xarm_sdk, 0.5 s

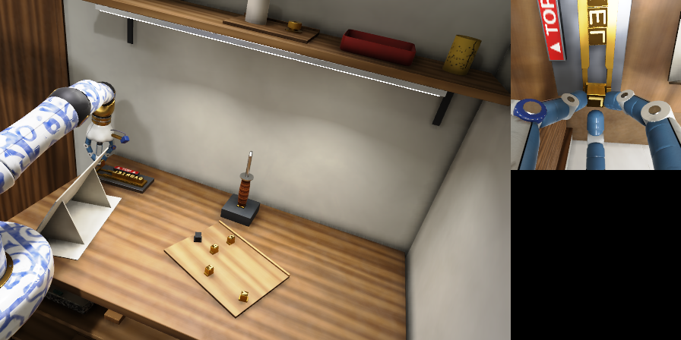R 600 353 71, -4 10 -99, -99 13 5, 15, tips 0 -18 147, 14 9 147, -10 6 144. Base. Camera -107 -688 801, 75 43 -50, 57 -80 17
arm.set_servo_cartesian([600.0, 353.4, 71.2, 177.2, 5.7, -97.7])
arm.set_gripper_position(88)
arm.move_thumb(0.0, -17.8, 146.8)
arm.move_index(13.8, 9.2, 147.1)
arm.move_middle(-10.3, 5.6, 144.5)
base.move(0.0, 0.0, 0.0)

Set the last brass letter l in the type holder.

arm.set_servo_cartesian([598.6, 352.6, 55.3, 182.6, 8.2, -93.7])
arm.set_gripper_position(0)
arm.move_thumb(0.0, -15.2, 145.8)
arm.move_index(10.5, 4.6, 145.3)
arm.move_middle(-10.1, 5.4, 144.4)
base.move(0.0, 0.2, 0.0)
